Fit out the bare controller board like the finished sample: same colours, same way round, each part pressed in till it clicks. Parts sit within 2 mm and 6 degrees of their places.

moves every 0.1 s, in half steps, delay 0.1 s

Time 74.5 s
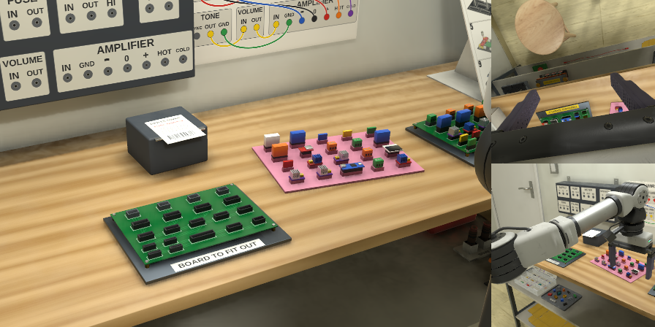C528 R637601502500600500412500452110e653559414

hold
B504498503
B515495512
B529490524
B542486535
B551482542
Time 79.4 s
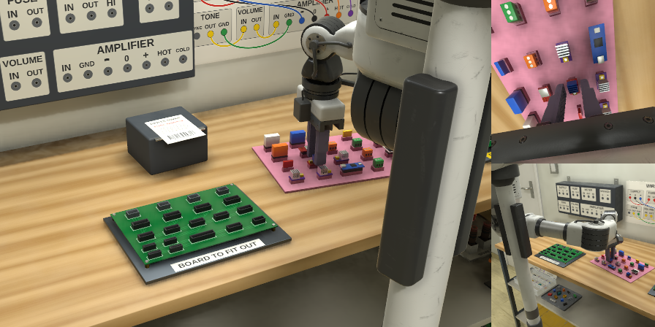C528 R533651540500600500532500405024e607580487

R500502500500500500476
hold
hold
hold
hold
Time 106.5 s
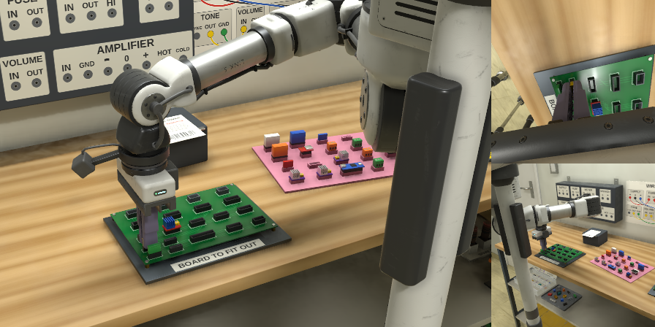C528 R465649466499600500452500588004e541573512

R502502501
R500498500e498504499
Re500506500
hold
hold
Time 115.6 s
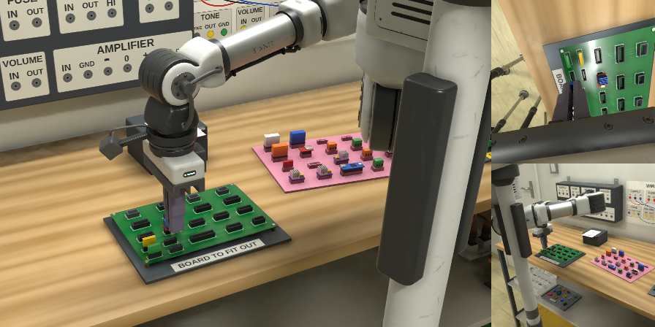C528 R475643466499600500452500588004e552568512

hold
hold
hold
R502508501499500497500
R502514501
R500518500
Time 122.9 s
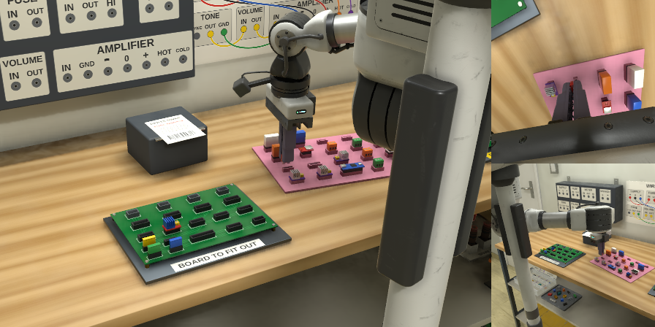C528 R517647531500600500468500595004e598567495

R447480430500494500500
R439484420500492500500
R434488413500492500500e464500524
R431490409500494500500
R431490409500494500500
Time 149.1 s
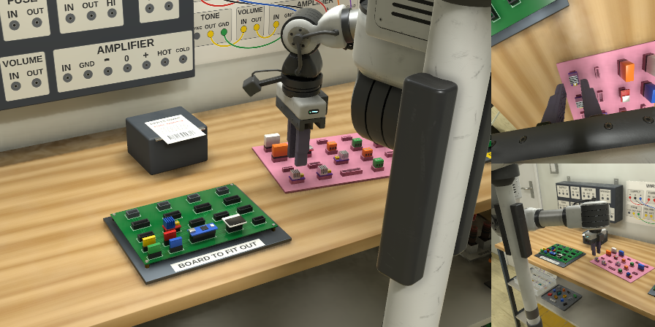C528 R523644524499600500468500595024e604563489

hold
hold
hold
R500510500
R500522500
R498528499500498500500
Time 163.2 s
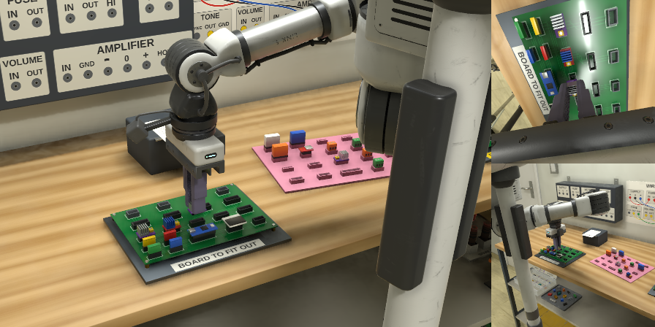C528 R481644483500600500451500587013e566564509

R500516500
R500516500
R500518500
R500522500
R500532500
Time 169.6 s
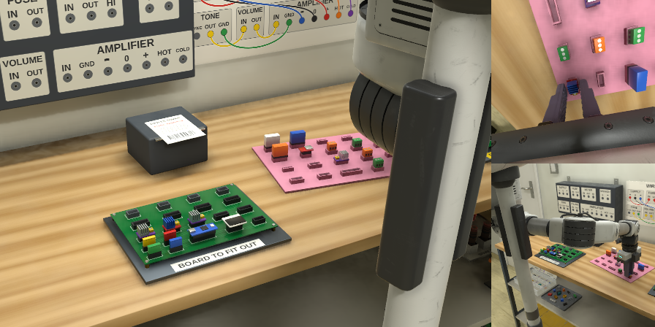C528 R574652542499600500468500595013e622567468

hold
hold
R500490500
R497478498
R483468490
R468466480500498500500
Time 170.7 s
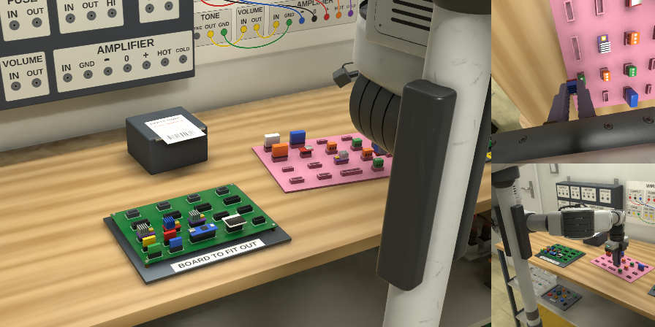C528 R557642530500600500464500593013e619559470

R407490441499494502500e478500531
R406490443499494502500
R406492443499494502500
R407494441500494500500
R407494441500494500500
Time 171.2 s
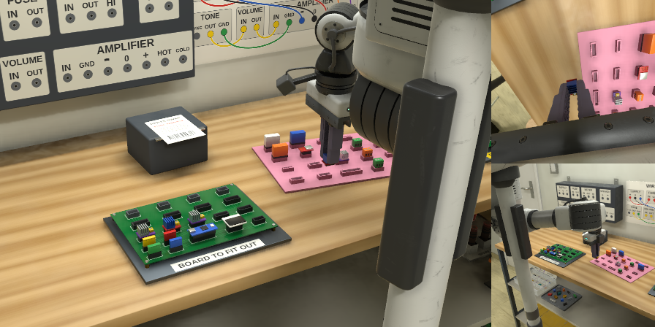C528 R534639516500600500460500591013e614558478

R407496441500492500500
R408498442499494502500
R417502447499494502500
R428506453499494502500
R442512464500496500500
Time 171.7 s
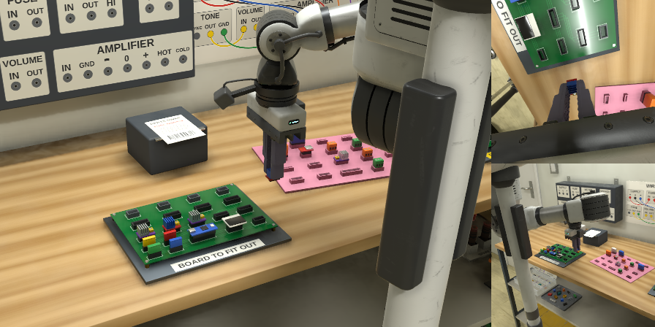C528 R510639500500600500454500589013e598557493

R457516474500496500500
R474516485
R488514493
R497508498
hold
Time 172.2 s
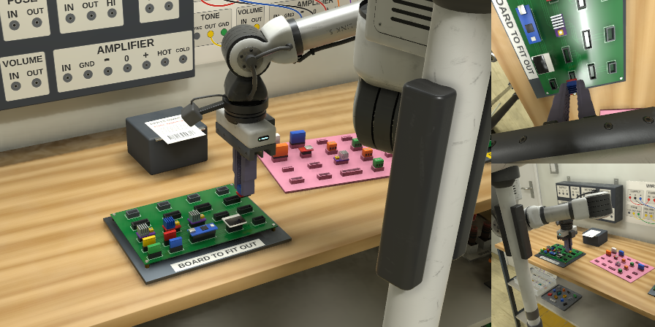C528 R500642494500600500452500587013e587560500

hold
R502508501
R502516501499502502500
R500518500
R500516500
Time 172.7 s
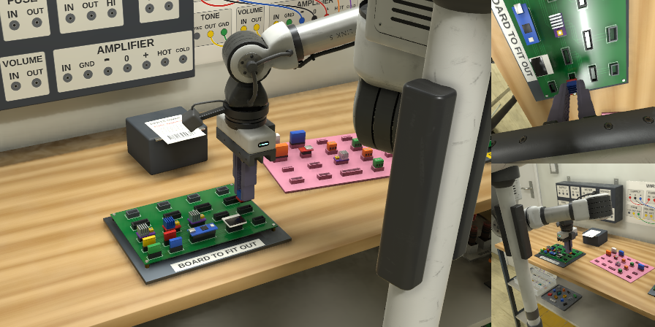C528 R500645494499600500452500588013e588562500

R500514500
R500514500
R500518500
R500526500
R502536501
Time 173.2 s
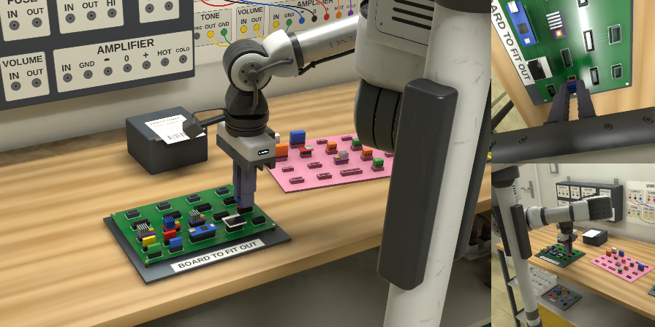C528 R500648494499600500452499588013e587563501

R502540501
R502538501
R502536501e496528503
R502524501
R502510501
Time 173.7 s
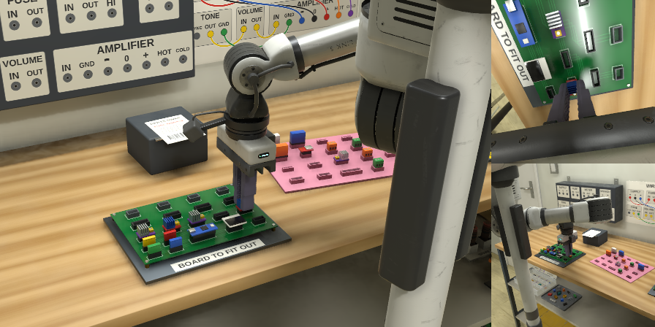C528 R500649494498600500452499588013e588565501

R502504501
R502498501
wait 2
R502498501501500498510
R502498501501500498507
hold
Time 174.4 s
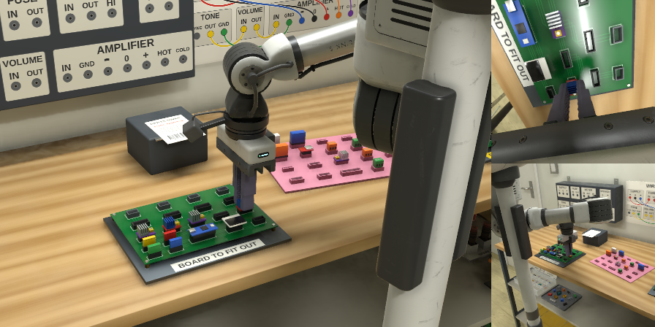C528 R500649494499600500452500588013e588565501

hold
R500498500
R498490499
R502478501
R516472509
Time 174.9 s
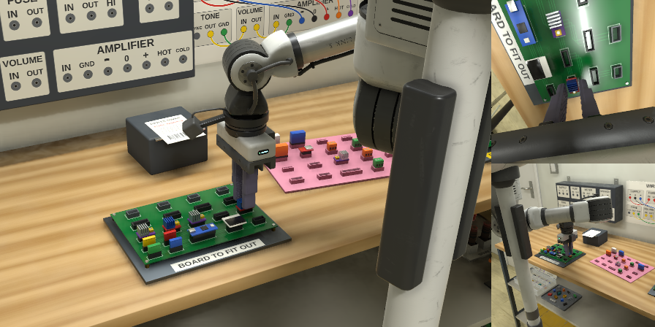C528 R500646494499600500452500588020e588563501

R531470522
R551476535
R568486547500504500503
R581492556500506500500
R586496559500506500500
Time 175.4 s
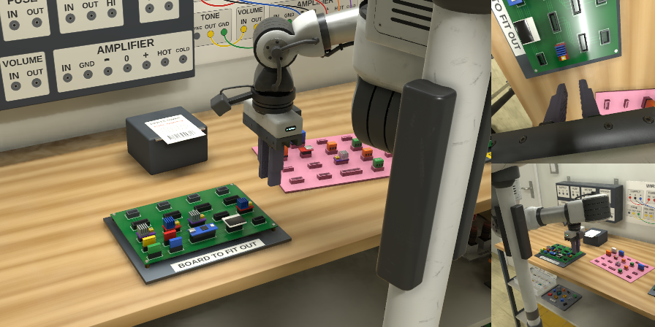C528 R515641504499600500454500589020e602558490

R590498561500508500500
R590500561500508500500
R590500561500508500500
R590500561501508498500e534506459
R590502561501508498500
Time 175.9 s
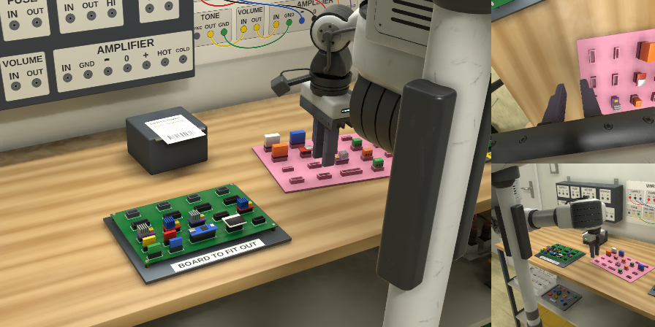C528 R539640521499600500461499592023e615558476

R588504560500508500500
R579506555500508500500
R570508548501508498500
R557510538501506498500
R541512529501504498500
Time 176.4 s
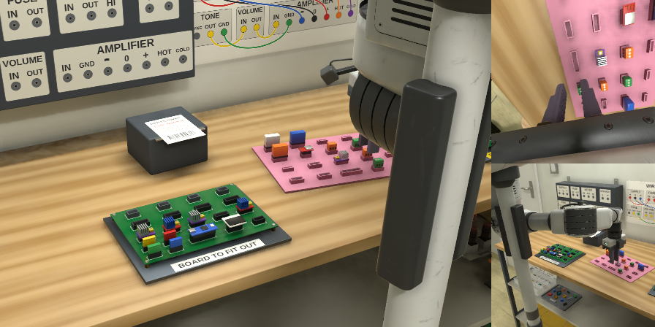C528 R559642535499600500467500594023e619560471

R524514518
R511514509
R503508502500500500500
R500504500
hold
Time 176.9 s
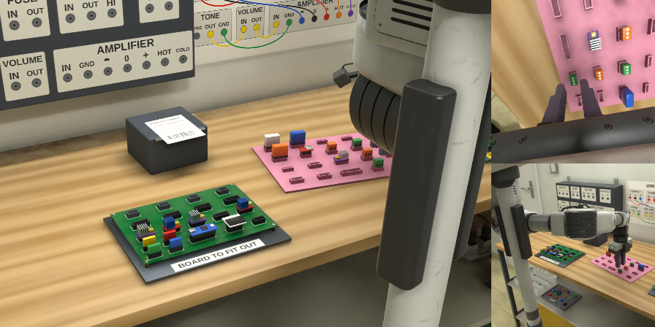C528 R562645537500600500468500595023e619562471

hold
R499510502
R499520502
R497526501
R500526500
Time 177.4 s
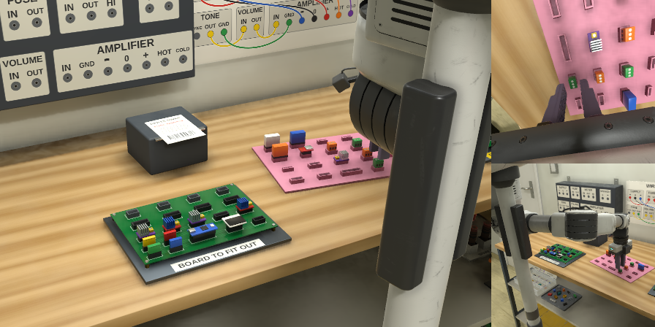C528 R562648538499600500468500595023e619563472

R500520500
R500514500500502500500
R500508500
hold
R500502500
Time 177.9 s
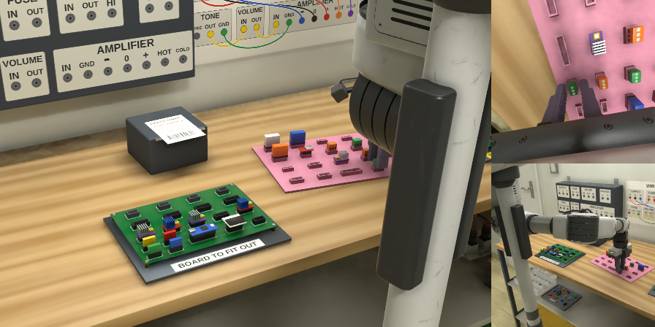C528 R562652538500600500469500595023e619565473

R500502500500500500477
hold
hold
hold
hold
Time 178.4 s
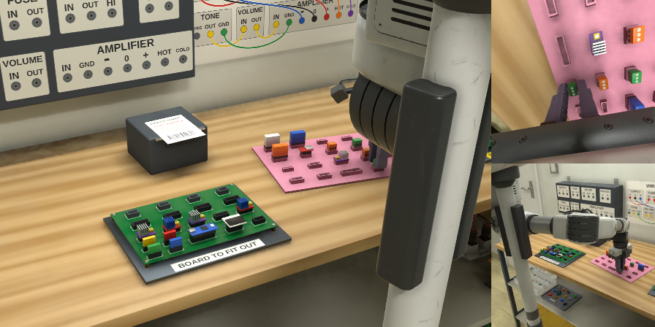C528 R562652538500600500469500595011e619566473

hold
R500494500
R500482500
R490474494500498500500
R469474485
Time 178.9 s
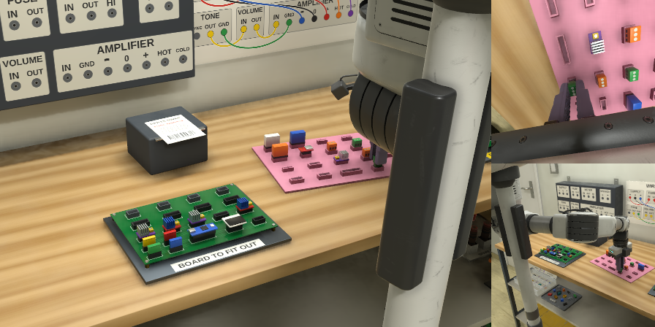C528 R562650538500600500469500595011e619565472

R445476476500498500500
R426482468500496500500
R411486462
R402488457500496500500e470496538
R398488457500494500500e464502544
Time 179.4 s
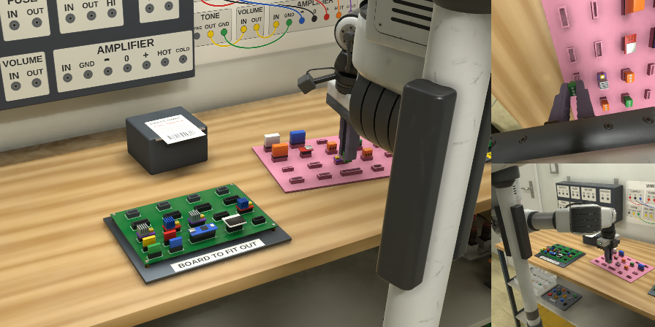C528 R544644529500600500466500594011e615561477

R396490456499494502500
R395492454499496502500
R395494454500496500500
R396494456500494500500
R396494456500494500500
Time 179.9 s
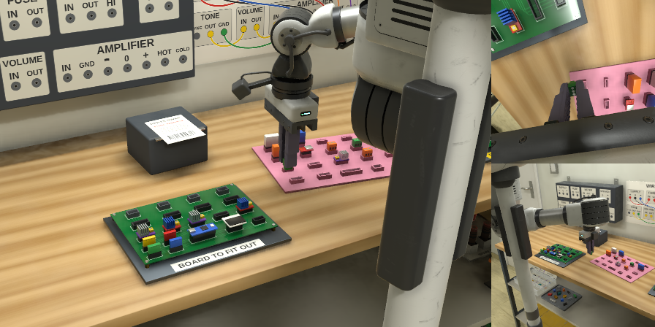C528 R513642516500600500461500592011e598560493

R397494454499494502500
R397494454499494502500
R397494454
R395494454500496500500
R394496455500494500500
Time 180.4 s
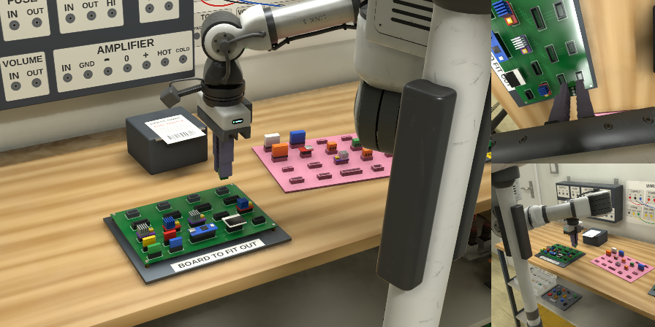C528 R489640504500600500457500590011e580561504

R396498456500494500500
R402500457
R412502460501496503500
R426504468501496503500
R443506475500496500500e438516505
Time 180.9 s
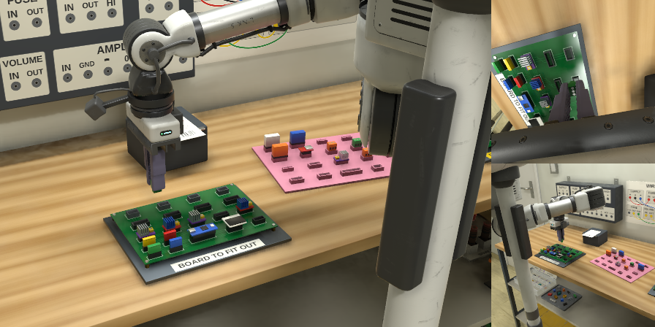C528 R461640492500600500453500588011e548563512

R461508483500498500500
R476512489
R489510496
hold
hold
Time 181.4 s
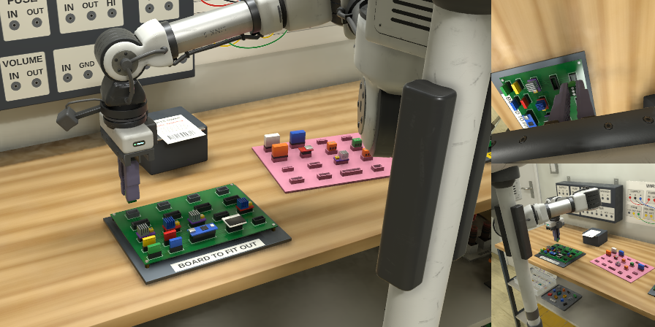C528 R455643489500600500452500588011e541565512

R502500501
hold
hold
R500508500
R501516498500498500500
R500520500
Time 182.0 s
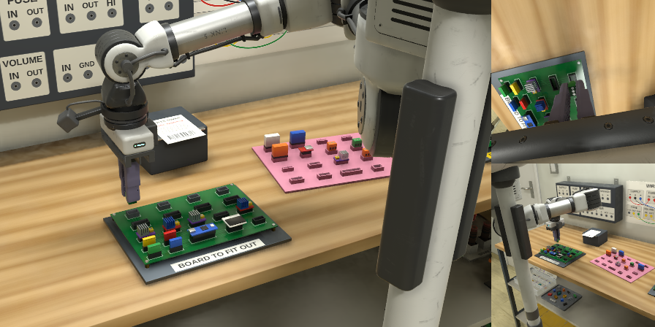C528 R455644489500600500452500588011e541566512

R500518500
R500516500
R500514500
R500518500
R500526500
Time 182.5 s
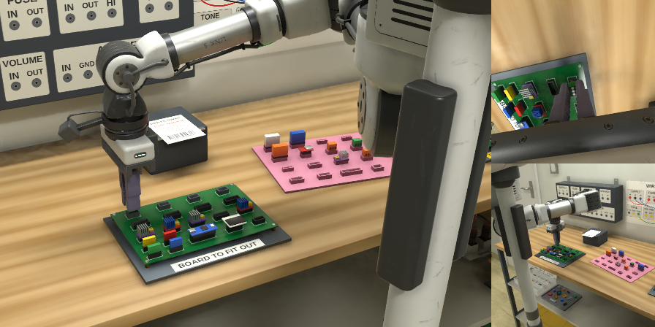C528 R455648489500600500451500587011e541568512

R500534500501500498500
R500542500
R500536500
R502534501
R500522500
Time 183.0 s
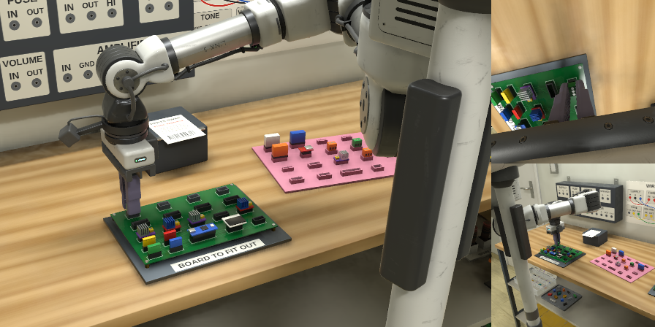C528 R455649489500600501451499587011e540569512

R500510500
R500502500
R500498500
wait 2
R500496500500500500510
R500496500500500500507
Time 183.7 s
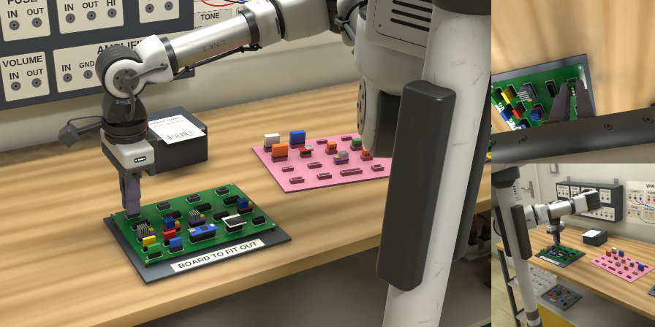C528 R455649489500600500451500587011e540568512

hold
hold
hold
hold
R500496500
R500486500
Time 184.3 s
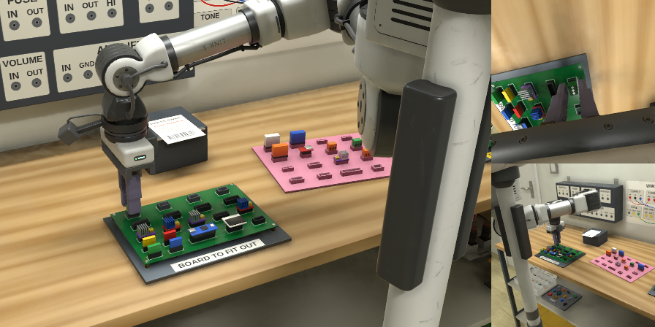C528 R455648489500600500451500587018e540568512

R509476505
R524472515
R541476529500500500504
R558482544500502500500
R572490551498504499500
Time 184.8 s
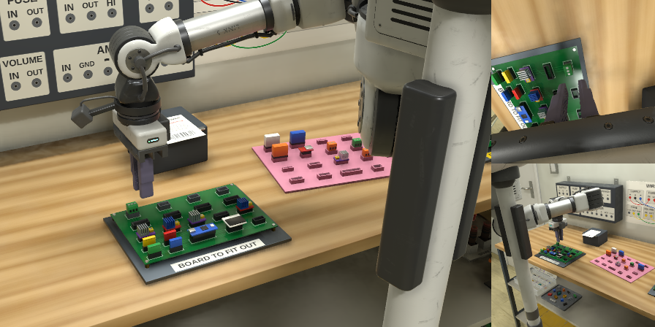C528 R463642495500600501452499588022e550564512

R580494558498504499500
R585496561500504500500
R587496562500506500500
R586496564500506500500
R586498564500506500500e577502472
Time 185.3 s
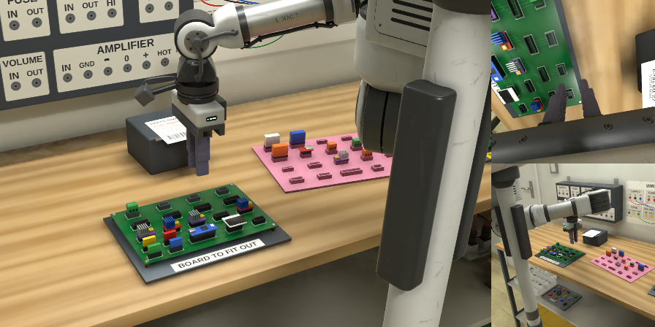C528 R483641510500600500456500590022e570562508

R584500563500506500500
R585500561500506500500
R587500562501504498500
R586500564501506498500
R584502563500506500500
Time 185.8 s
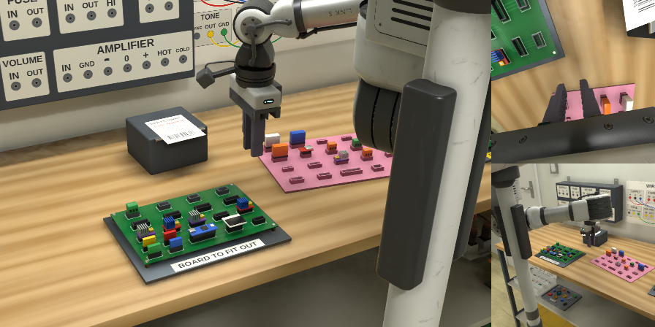C528 R508640529500600500461500592022e591561498

R585502561500506500500
R585502561500506500500
R585504561500506500500
R582506559
R574508552501504498500
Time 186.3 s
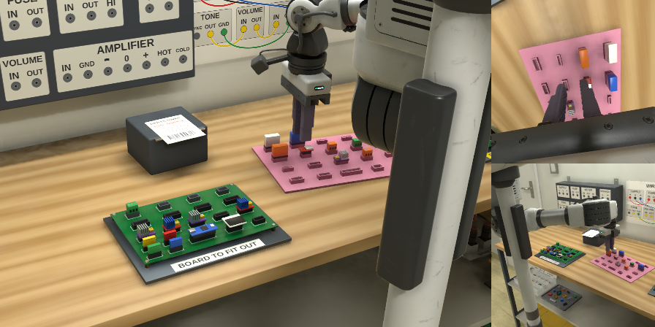C528 R529641544499600500465500594022e600562492

R560508545501504498500
R545510534500504500500
R531512522
R518512512
R508510507
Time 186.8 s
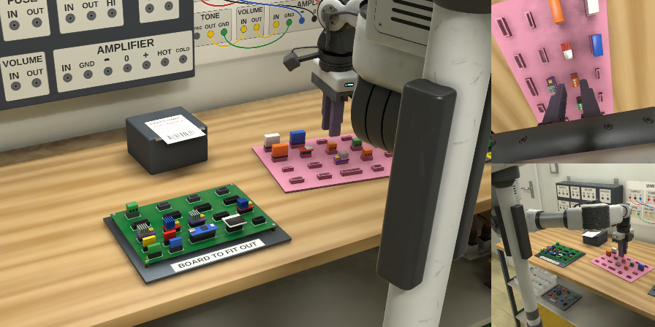C528 R542644554499600500468500595022e603565490

hold
hold
hold
R500512500501502498500
R500522500
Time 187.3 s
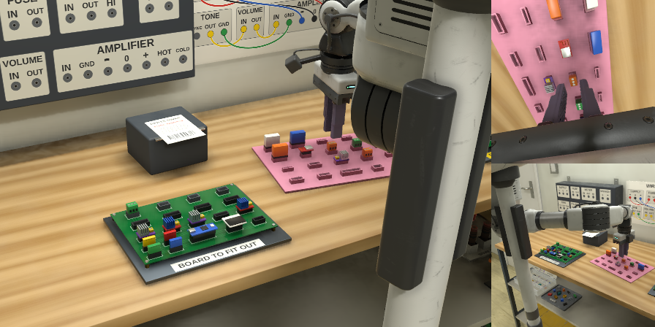C528 R542645554499600500468500595022e603565490

R500528500
R500524500
R500520500
R500514500
R500508500
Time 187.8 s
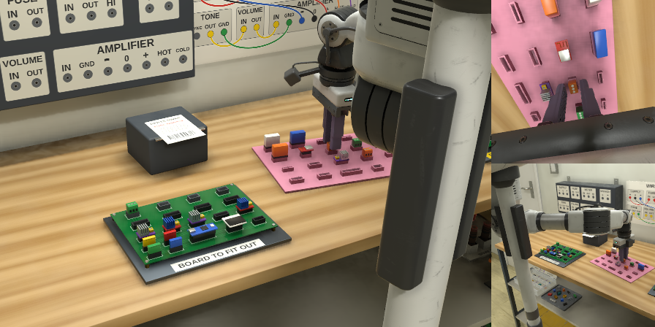C528 R542651554500600500468500595022e603568491

R499504502
hold
R500500500500500500478
hold
hold
hold
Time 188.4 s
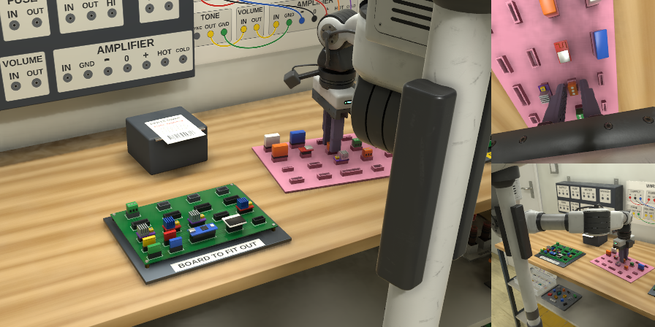C528 R542652554500600500468500595022e603569491

hold
hold
R500494500
R500484500
R492474493
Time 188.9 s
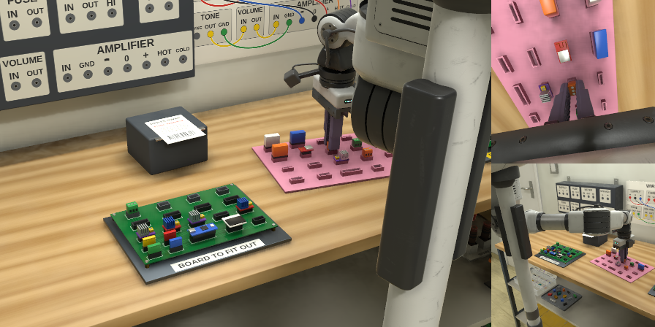C528 R542651554500600500468500595011e603569491

R479468484500498500500
R461470471500496500500e497488501
R445474458500496500500
R431480448500496500500
R423484441499494502500
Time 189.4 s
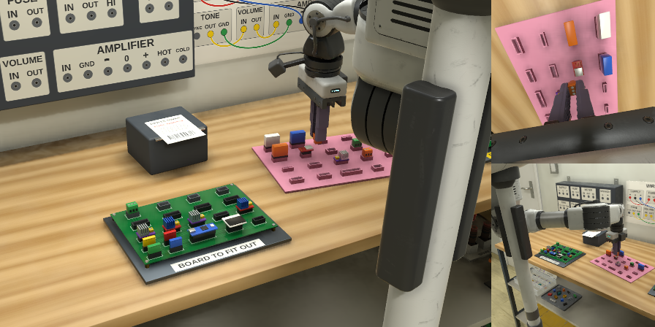C528 R533644547500600501466499594011e602565491

R418488438499494502500
R416488437498494499500
R416490437498494499500
R416492437
R418494438499496502500
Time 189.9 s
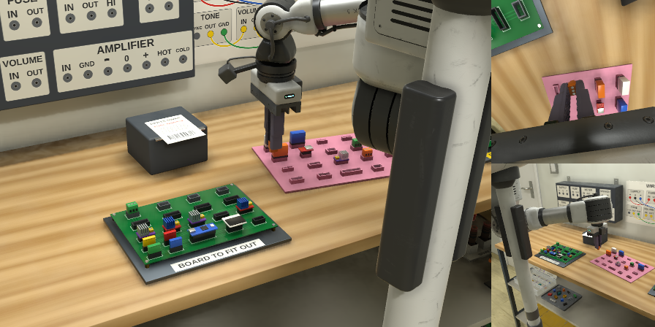C528 R511640530500600500461500592011e594561497

R418494438500494500500
R416494437500494500500
R416494437500494500500
R417496436499494502500e436508529
R419498437499494502500
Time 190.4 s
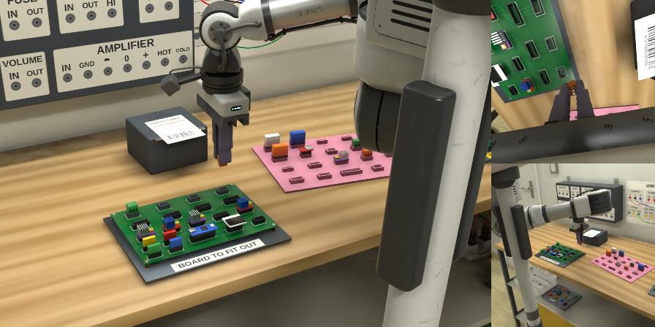C528 R489639513500600500457500590011e578560505

R421502440500494500500
R427506446500494500500
R440510455
R455512466499498502500
R470514479
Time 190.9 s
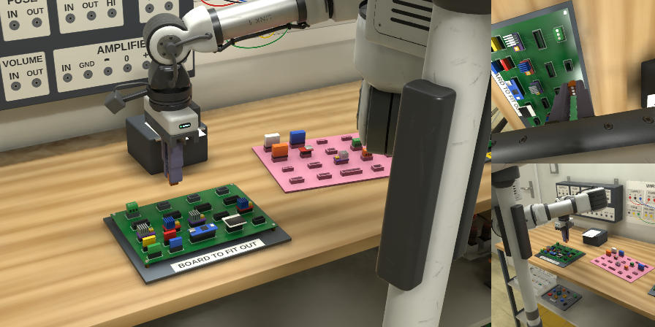C528 R470640498500600500453500588011e559562510

R485516490500498500500
R495512497
hold
R500502500
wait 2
R501508498
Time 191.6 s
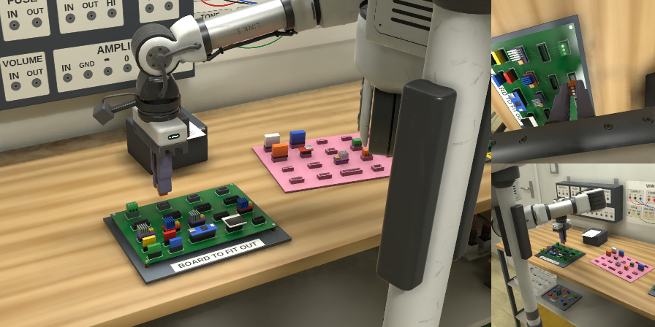C528 R467643496500600500452500588011e554564511

R501514498502500501500
R501518498
R500516500
R500514500
R500514500
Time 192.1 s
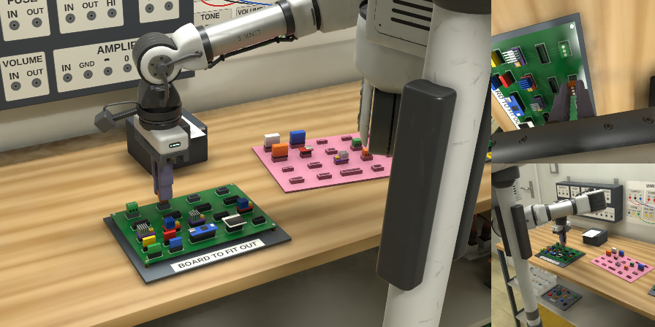C528 R467646496500600500452499588011e554565511

R500518500
R500526500
R500534500
R502536501
R502538501
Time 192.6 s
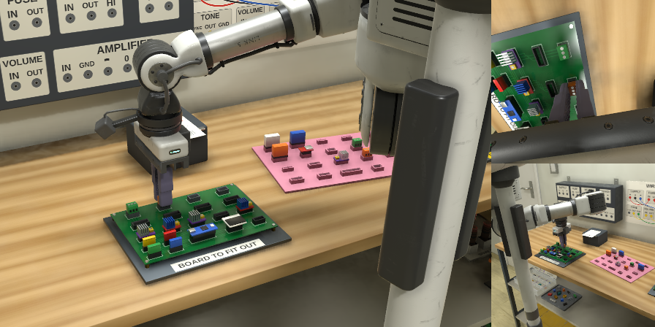C528 R467649496499600501452499588011e553567512

R502536501
R502524501
R500512500
R500504500
R500500500
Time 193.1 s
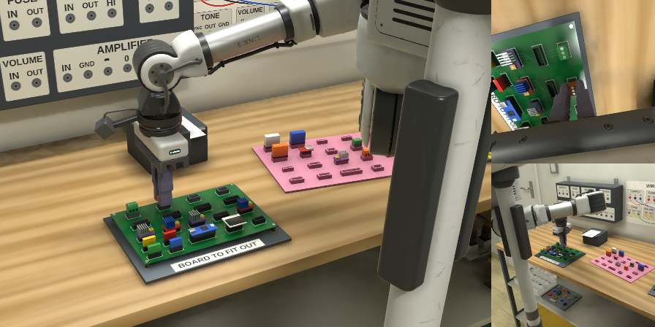C528 R467649496500600501452499588011e554567512

hold
hold
R500498500500500500510
R500498500500500500507
hold
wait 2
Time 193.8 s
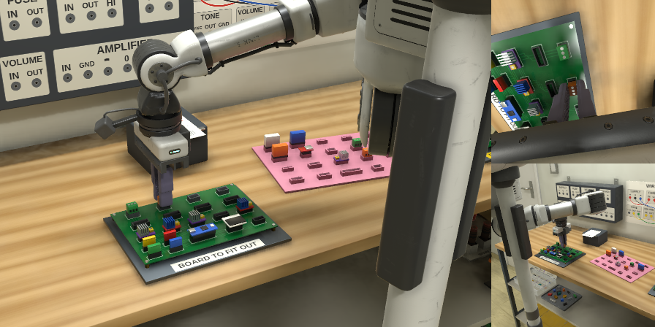C528 R467649496500600501452499588018e554566512

hold
R500496500
R500486500
R509476505
R521470516
R535474531500502500508
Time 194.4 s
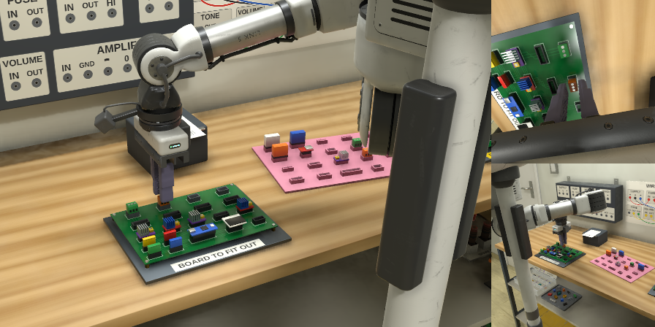C528 R468645497500600501452499588018e556564511

R551482544
R566488555498504499500
R574492561498506499500e575498480
R578496566500506500500e573500476
R580498567500506500500e572500473
